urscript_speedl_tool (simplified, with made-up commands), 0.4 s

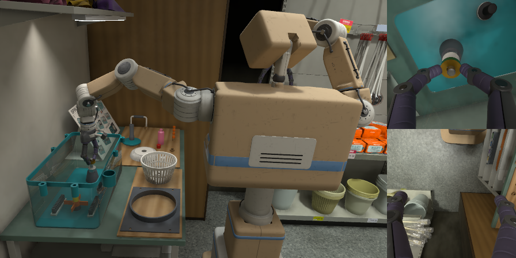R 390 236 1245, 0 100 0, -100 0 -4, 126, tips 0 -74 146, 0 74 147. L -407 604 1085, 3 100 -1, -23 0 -97, 24, tips 0 20 146, 0 -21 146. Base. Camera 711, 3 37 93, 100 -7 0

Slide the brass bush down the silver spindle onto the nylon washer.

right: speedl(in_tool([0.000, 0.000, 0.000, 0.00, 0.00, 0.00]), a=5)
right: rq_move(0)
right: set_thumb([0.000, 0.000, 0.000])
right: set_index([0.000, 0.000, 0.000])
left: speedl(in_tool([-0.001, 0.001, 0.025, 0.00, 0.00, 0.00]), a=5)
left: rq_move(236)
left: set_thumb([0.000, 0.000, 0.000])
left: set_index([0.000, 0.000, 0.000])
set_base([0.000, 0.000, 0.000])
